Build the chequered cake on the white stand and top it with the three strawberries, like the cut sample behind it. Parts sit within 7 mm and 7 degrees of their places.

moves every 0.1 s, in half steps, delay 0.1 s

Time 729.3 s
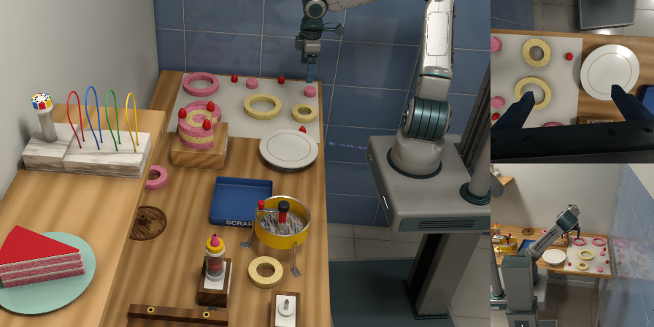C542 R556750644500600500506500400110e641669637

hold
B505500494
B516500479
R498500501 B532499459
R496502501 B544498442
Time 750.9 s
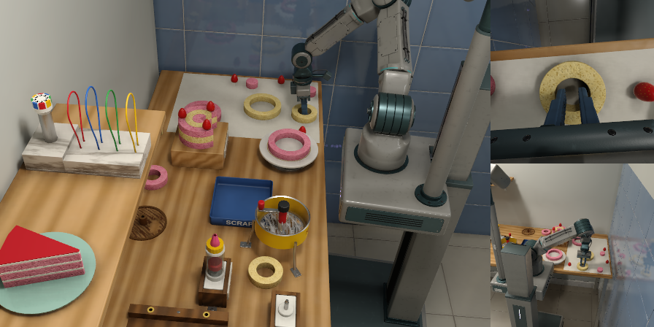C542 R563811674514599499493500400017e617692661

R502512499e503514508
R502512499e505514508
Re503510505
R500502500500500500509
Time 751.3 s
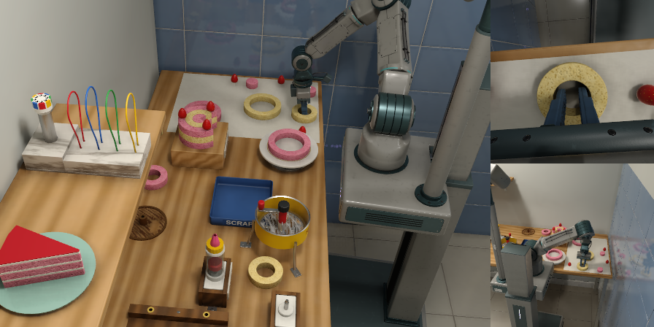C542 R564814674514599499493500400017e617694663

hold
hold
hold
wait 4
R500484500
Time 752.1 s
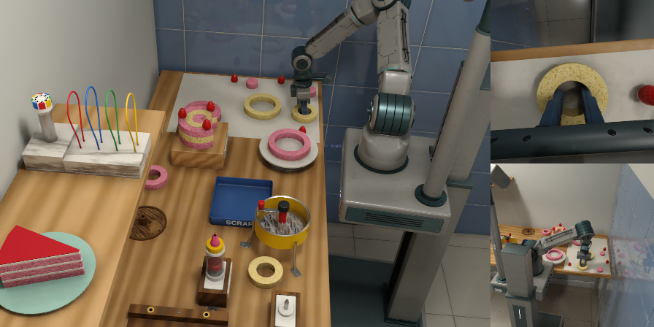C542 R564814674514599499493500400026e617694663

R499466498
R497436492
R496414483
R490404463
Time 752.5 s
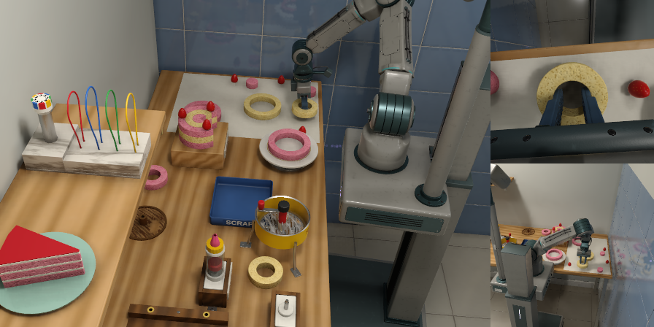C542 R563805673514599499493500400026e619690660

R483414442
R475440418
R471466402
R469482394
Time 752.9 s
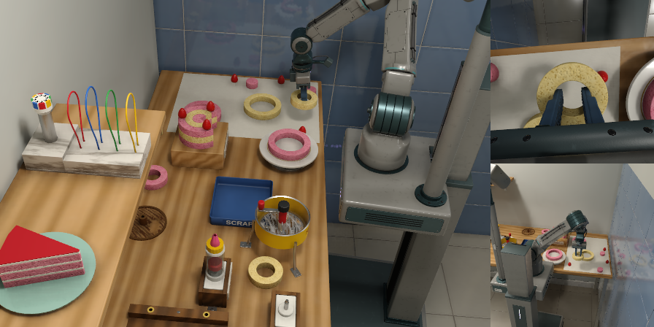C542 R560790660514599499493500400025e620678651

R467488392
R467490392
R469492391
R469494391
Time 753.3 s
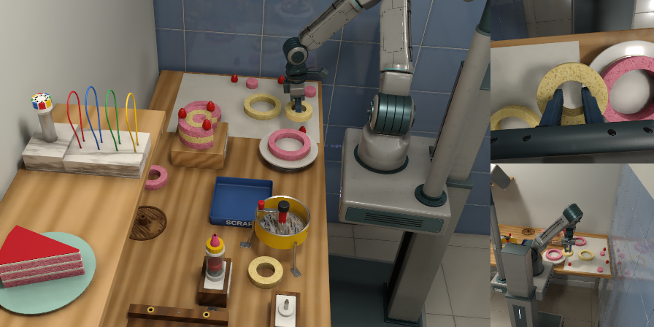C542 R553787638514599499493500400025e612672645

R469498394
R471510404
R476524420
R486532449
